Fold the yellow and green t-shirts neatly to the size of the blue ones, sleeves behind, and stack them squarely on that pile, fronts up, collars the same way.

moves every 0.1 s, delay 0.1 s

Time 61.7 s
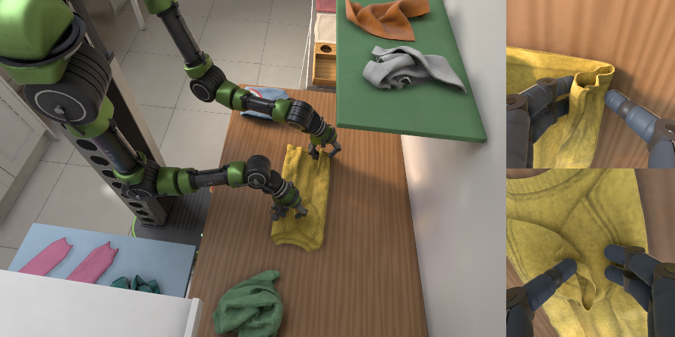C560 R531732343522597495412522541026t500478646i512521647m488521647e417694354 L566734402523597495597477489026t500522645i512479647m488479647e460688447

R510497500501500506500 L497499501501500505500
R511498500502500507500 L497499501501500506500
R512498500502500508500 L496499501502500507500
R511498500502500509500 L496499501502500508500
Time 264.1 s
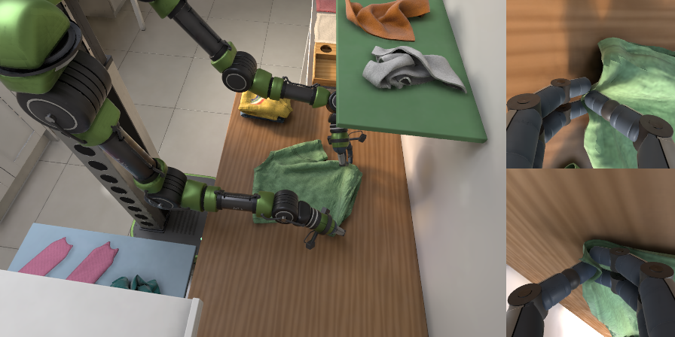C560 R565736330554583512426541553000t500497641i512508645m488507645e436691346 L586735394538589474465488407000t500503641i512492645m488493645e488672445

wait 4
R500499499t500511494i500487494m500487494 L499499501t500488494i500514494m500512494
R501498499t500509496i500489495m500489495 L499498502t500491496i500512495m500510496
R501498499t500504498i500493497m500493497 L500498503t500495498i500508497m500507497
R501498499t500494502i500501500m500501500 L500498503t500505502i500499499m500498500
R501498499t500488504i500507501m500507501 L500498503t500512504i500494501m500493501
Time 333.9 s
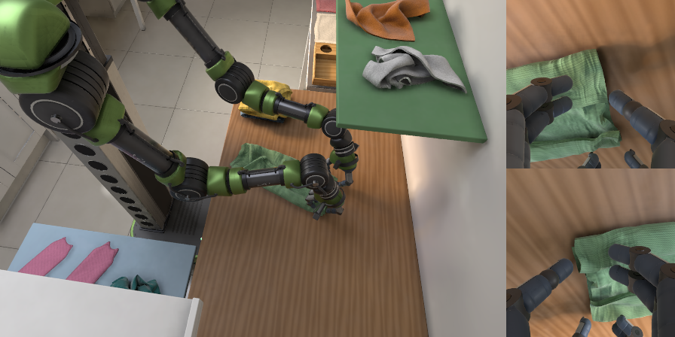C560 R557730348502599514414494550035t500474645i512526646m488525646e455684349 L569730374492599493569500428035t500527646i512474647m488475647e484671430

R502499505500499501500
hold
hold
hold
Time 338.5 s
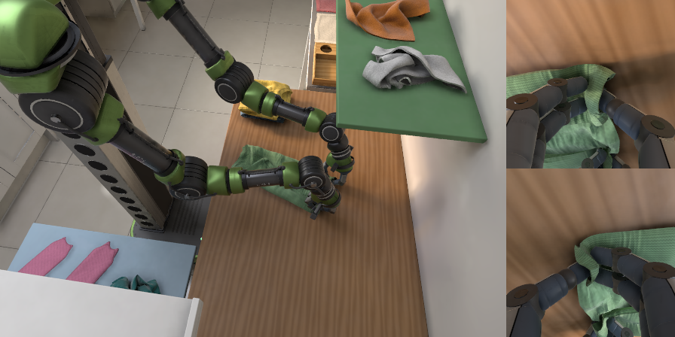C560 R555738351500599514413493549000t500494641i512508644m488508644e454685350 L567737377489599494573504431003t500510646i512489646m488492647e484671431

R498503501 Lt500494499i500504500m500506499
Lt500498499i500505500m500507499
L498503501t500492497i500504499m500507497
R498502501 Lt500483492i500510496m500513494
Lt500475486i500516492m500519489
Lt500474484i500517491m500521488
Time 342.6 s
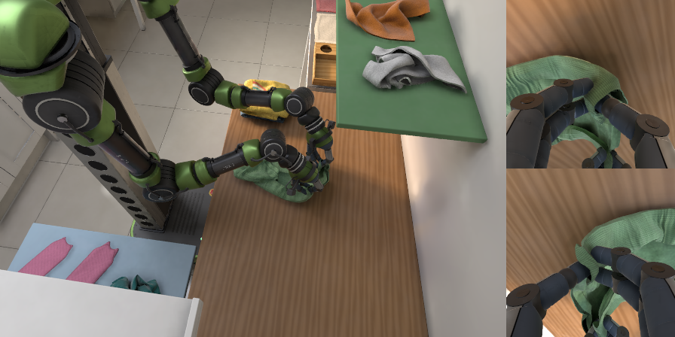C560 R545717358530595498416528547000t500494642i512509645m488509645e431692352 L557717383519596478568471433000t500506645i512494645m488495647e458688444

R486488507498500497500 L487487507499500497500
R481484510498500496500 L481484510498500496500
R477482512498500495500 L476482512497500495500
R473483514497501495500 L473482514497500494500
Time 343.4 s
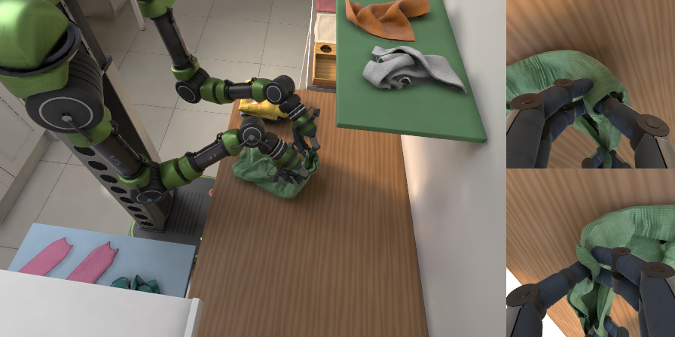C560 R533709364537592493419536546000t500494642i512509645m488509645e420694351 L545709389527592473564461434000t500506645i512494645m488495647e444693451

R468498516497500495500 L469498516497500495500
R467502516497500495500 L468502516497500495500
R467505517497500495500 L467504517497500495500
R467507517498500495500 L466507517497500495500
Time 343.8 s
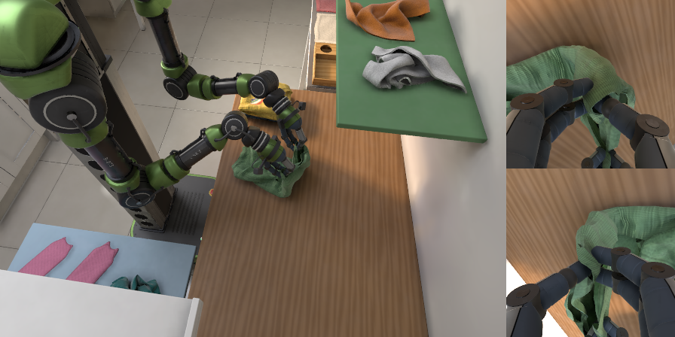C560 R523708369543590490421542544000t500494642i512509645m488509645e411694348 L535708394533590470562456435000t500506645i512494645m488495647e432694457

R467509516498500495500m500496499 L467508517497500495500
R467510515497500495500 L468510516498500495500
R468511515497500495500 L469512516498500495500
R470513515497500495500t500505498m500495498 L470514515498500495500
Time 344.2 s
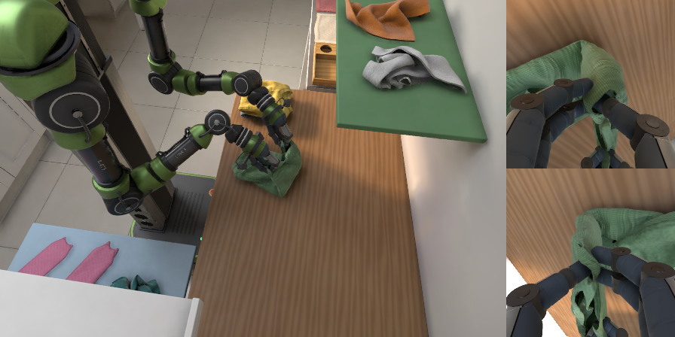C560 R512710374548587487424548543000t500493643i512509645m488509645e403693342 L525710399537587467559450437000t500506645i512494645m488495647e418693463

R472516514497500495500 L471516515497500495500
R474519513498500495500 L473518514497500495500
R475521512498500495500 L475521513497500495500
R479520511498500496500 L479521511498500495500
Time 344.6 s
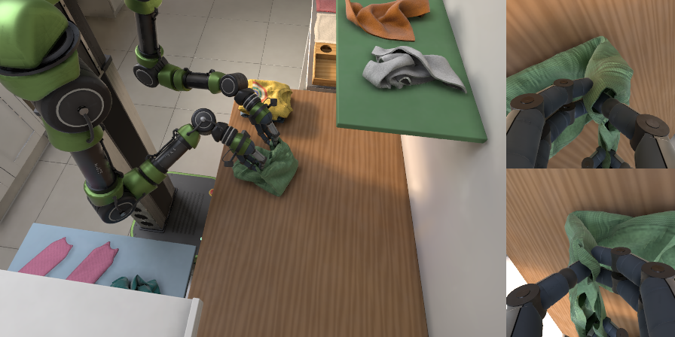C560 R504715379553584484427554542000t500493643i512509645m488509645e400692336 L516715404542583464556445438000t500506645i512494645m488495647e404690469

R482518509498500497500 L483519509498500496500
R488514506499500497500 L488514506
R492510504 L492510504
L495506502
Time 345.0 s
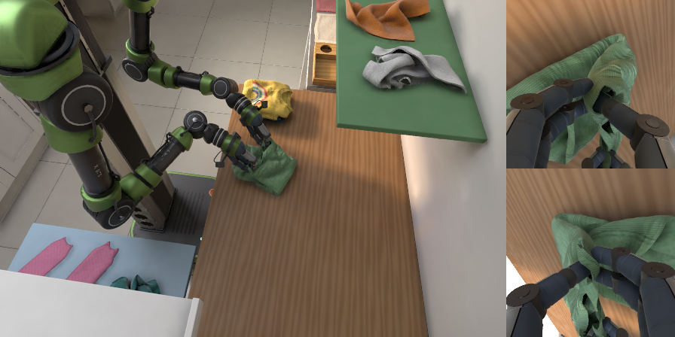C560 R498721382556581483429558540000t500493643i512509645m488509645e399691332 L510721407546581463554441440000t500506645i512494645m488495647e396687472

R497503501
hold
hold
hold
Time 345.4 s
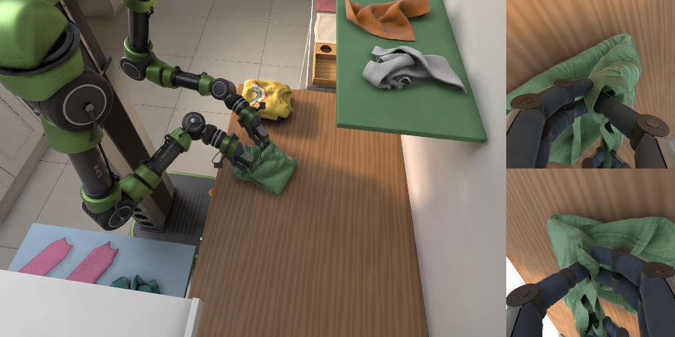C560 R497723382557580483430559540000t500493643i512509645m488509645e399691331 L509723408546580462554441440000t500506645i512494645m488495647e394686473

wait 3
R500500500
hold
hold
R498500501 L498500501
R496501502499500500500 L496501502500500499500
R493503503 L493503503
R491505505499499499500 L490504504499499499500
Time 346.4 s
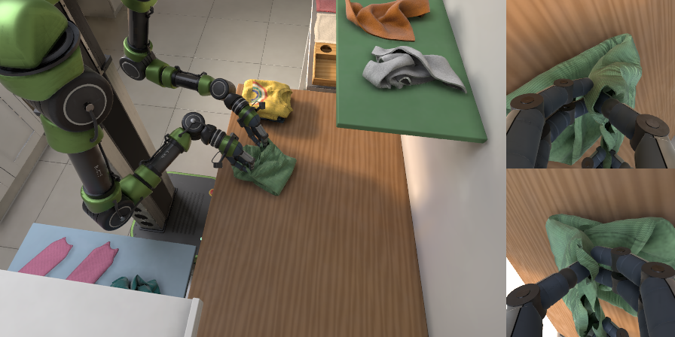C560 R496723383557580482430559540000t500493643i512509645m488509645e400691331 L508723408546580462553441440000t500506645i512494645m488495647e394686473

R489506506 L489506505
R488507506 L488507506499499499500
R488507506 L488508506
R488508506499500499500 L488509506
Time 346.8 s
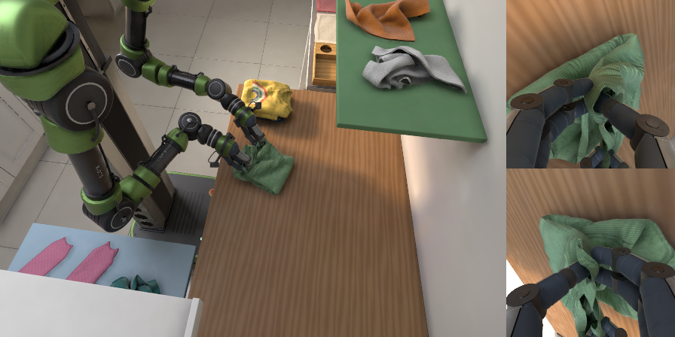C560 R493725384558580482430560539000t500493643i512509645m488509645e400691330 L505725410548579462553440441000t500506645i512494645m488495647e391684475

R488509506 L488509506500500499500
R489510506 L489510505
R490510506 L489510505500500499500
R490510506499500499500 L490510505499500499500
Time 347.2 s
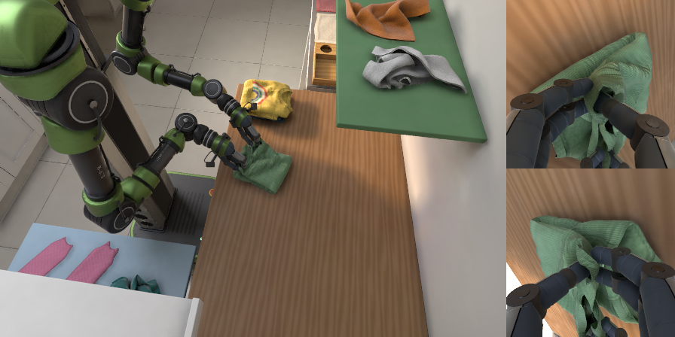C560 R489728386558579481431561539000t500493643i512509645m488509645e402691329 L502728411548579462553439441000t500505645i512494645m488495647e387682476

R492508504 L492508504499500499500
R494506503 L494506503
L496504501
R498502501
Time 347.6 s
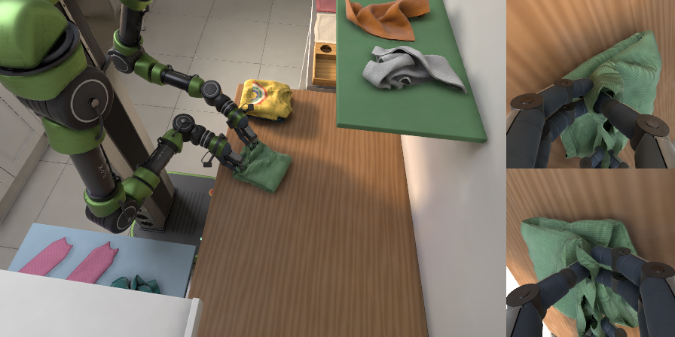C560 R487730388559578481431561538000t500493643i512509645m488509645e403691329 L499730413549578461552438441000t500505645i512494645m488495647e385681476

hold
hold
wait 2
R499500499 L499500499
R498501498 L498500498
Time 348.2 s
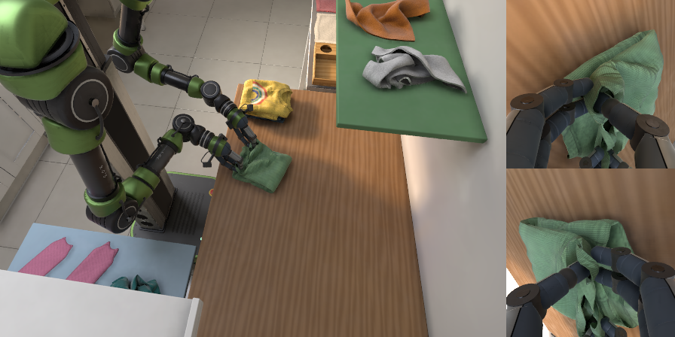C560 R487731388559578481431561538000t500493643i512509645m488509645e403691329 L499731413549578461552438441000t500505645i512494645m488495647e384681477

R497501497 L497501497
R497501497501500499500 L497501496
R496501497 L497501496
R497501497t500504499m500496499 L497501496t500477486i500515493m500520489
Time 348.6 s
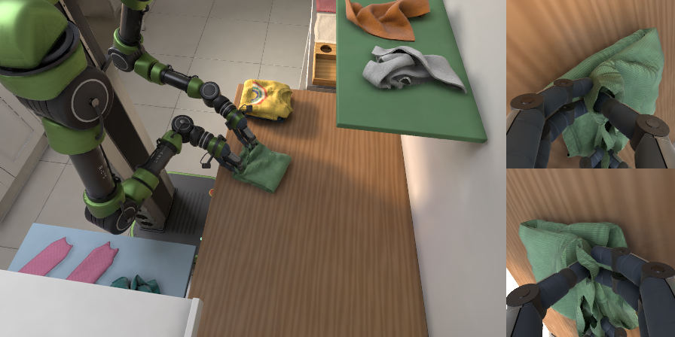C560 R486731387559578481431562539000t500493643i512509645m488509645e403691328 L498731412549578461552438441000t500505645i512494645m488495647e385680478

R498500498t500503499i500497499m500497499 Lt500483490i500511495m500515492
R499499498t500502499m500498499 L499500498t500495497i500503499m500504497
R500499499t500500501i500499500m500499500 L500499499t500507500i500494501m500493499
R501498499t500495502i500503501m500503501 L501498499t500506501i500496502m500495500
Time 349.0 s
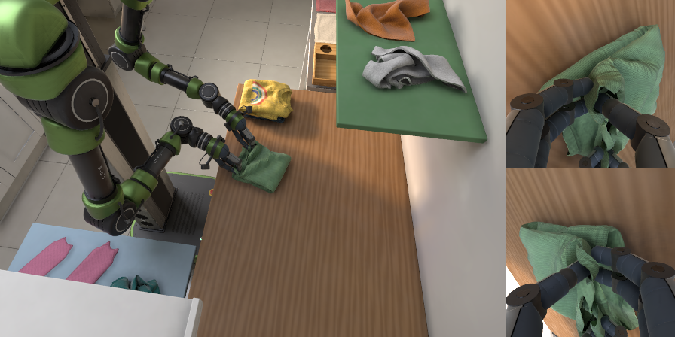C560 R485731386560578482432562539000t500493643i512509645m488509645e402691327 L498731411549578461552438441000t500506645i512494645m488494647e385680479

Rt500492502i500505501m500506501 L501498498t500511501i500490502m500490500
R501498499t500491502i500506501m500506501 L501498498t500506500i500495501m500494500
R501498499t500492501i500506501m500506501 Lt500506500i500494500m500493500
Ri500504500m500504500 L501498499m500497500
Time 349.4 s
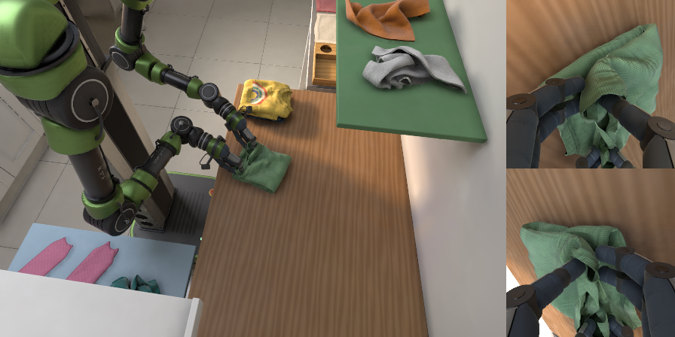C560 R486731386560578482432562539012t500485645i512514647m488514646e402691327 L498731410549578461552438441013t500516645i512486647m488486646e386681480

R501498499t500496500i500504500m500504500 L500498499t500504500i500495500m500496500
Ri500503500m500503500 L500498499m500497500
R500499500
R498499501t500499500i500502500 L498499501t500501500
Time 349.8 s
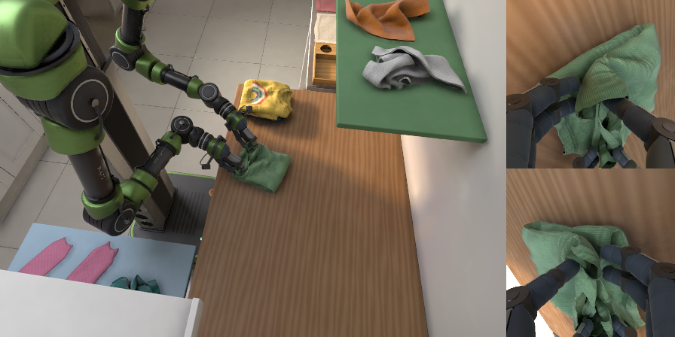C560 R486730386560578482432562539021t500480646i512518647m488518647e402691327 L498730410549578461552438441021t500520645i512481647m488482647e386681480

R495500502i500501500m500501500 L495499502t500501500m500499500
R493499504500500501500t500499500i500501500m500501500 L492499503t500501500i500499500m500499500
R490500505 L490500504501501501500
R489499506501500502500t500499500i500501500m500501500 L489500505t500501500m500499500
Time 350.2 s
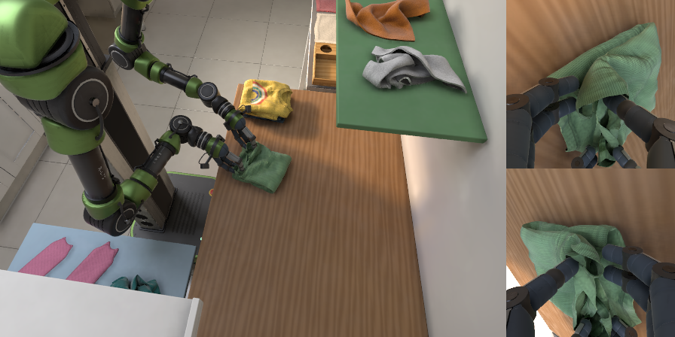C560 R485730387559578481431561539023t500479646i512520647m488519647e402691326 L497730411549578461552438441023t500521645i512480647m488480647e385680480

R489499506501500502500 L489499506501500502500
R490499506502500503500t500499500i500501500m500501500 L489499506502500503500t500501500i500499500m500499500
R491499505502500503500 L491498505502500503500
R492498504502500503500t500499500i500501500m500501500 L492499504502500504500t500501500m500499500
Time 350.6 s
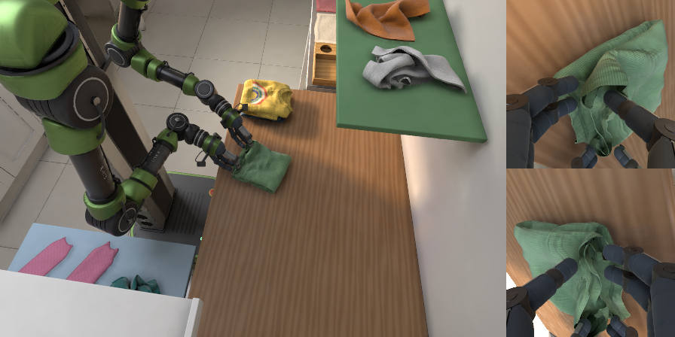C560 R481730389558580483430559540025t500478646i512520647m488520647e404691326 L493730413547580462553440440025t500522645i512480647m488480647e382678481

R495498502502500504500 L495498503502500504500
R497497501502500504500 L497497502502500504500
R499496500503500505500 L499495501502500504500
R500493499503500505500t500499500i500501500m500501500 L500493501503500505500i500499500m500499500
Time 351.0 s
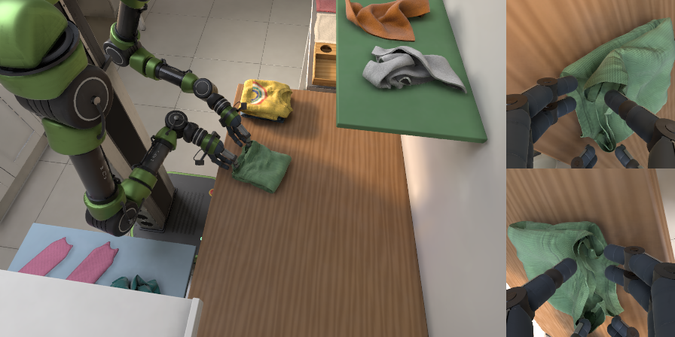C560 R479729390554583484428555541026t500478646i512521647m488521647e404691326 L492729414543583464556444439026t500522646i512479647m488479647e381677482

R500490499503500506500 L501490501503500506500
R500487499504500506500 L501488502504500507500t500501500
R499485498504500507500 L501486502504500508500
R499484498504500508500 L501484502505500508500
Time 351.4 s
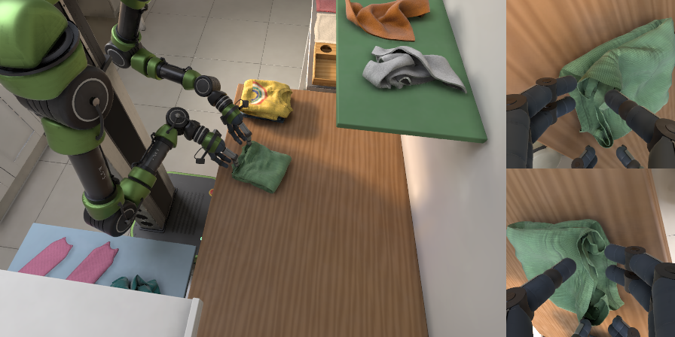C560 R479726389549586488424549543028t500477646i512522647m488522647e403691326 L492726414538586467559450437028t500523646i512478647m488478647e382678481

R500484498504500508500 L502484502505500508500
R500485498504500507500 L502485503504500507500
R500488498503500505500 L501489503503499506500
R500492499502500504500 L501491502502499504500
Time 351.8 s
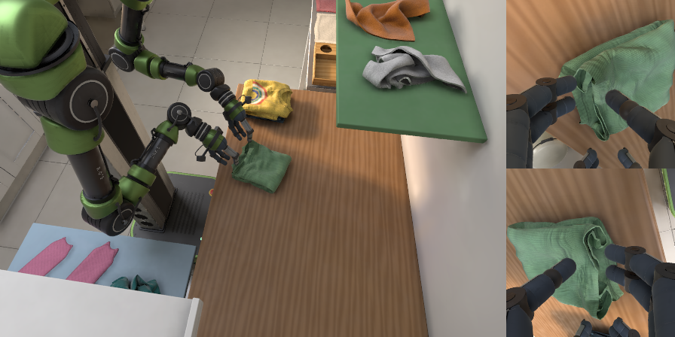C560 R479722389541591492420540545028t500477646i512522647m488522647e401691327 L492722415530591471563458435028t500523646i512478647m488478647e385681478

hold
L500497500501500501500
R499499500
hold
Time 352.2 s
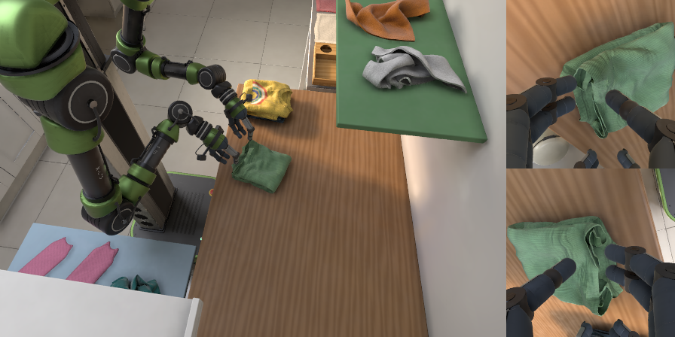C560 R479720389539592493419538546028t500477646i512522647m488522647e401691327 L492720415528592473565461434028t500523646i512478647m488478647e387682477

hold
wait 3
R501499499501500501500m500501500 L501500499500500501500i500499500
R503499498501500502500 L503499498501500502500
R507498497502500503500 L507498496502500503500
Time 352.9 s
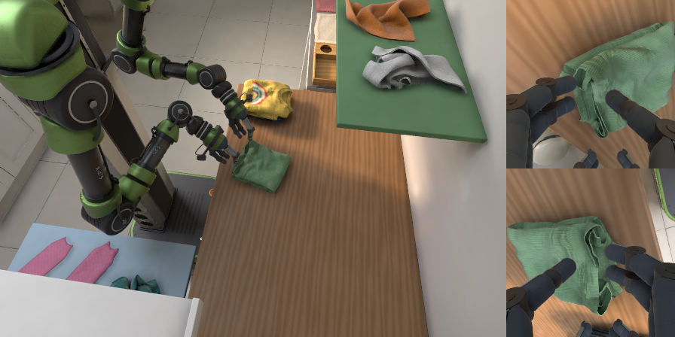C560 R479720389538592493419537546028t500477646i512522647m488522647e401691327 L492720415528592473565461434028t500523646i512478647m488478647e387682477

R510497496503500505500t500499500i500501500 L510497494503500505500t500501500m500499500
R515496494504500507500 L515497493504500507500
R518495493505500509500 L519496491505500509500
R521496491505500510500 L522496490506500510500
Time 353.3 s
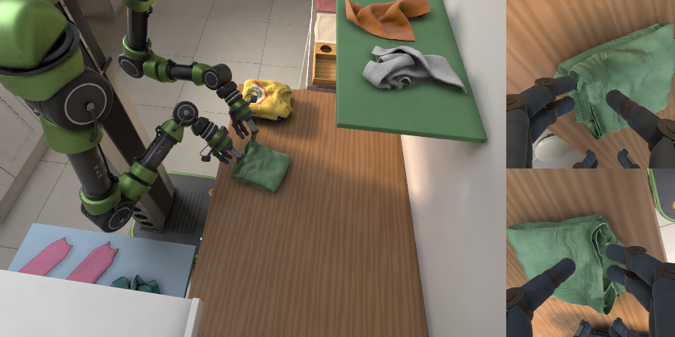C560 R482719387533594496417530547030t500476646i512523647m488523647e399691330 L496719413522595476567467433030t500524646i512477647m488477647e393685475

R522496490506500511500m500501500 L523496489506500511500i500499500m500499500
R523497490506500511500 L524497488507500511500
R524497489506500511500 L524497487507500511500
R524498489506499511500 L524498487507500511500
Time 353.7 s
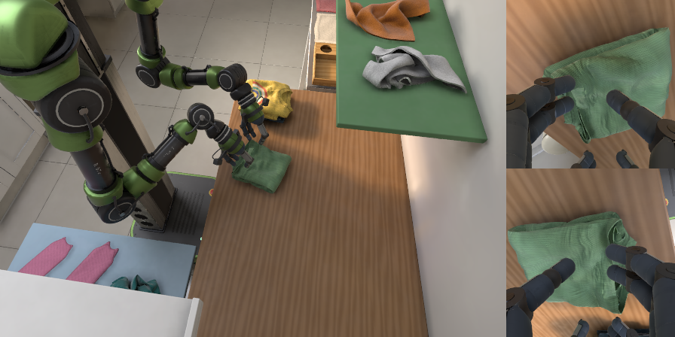C560 R489719384520598503414517548030t500476646i512523647m488523647e400692337 L503719410511598483570480431031t500524646i512477647m488477647e408691468

R524498489507499511500t500499500i500501500 L524498487507500511500t500501500
R524499489507499511500 L525499488507501511500
R524500488506499511500 L524499488507501511500
R525501488506499511500 L524501487507501511500
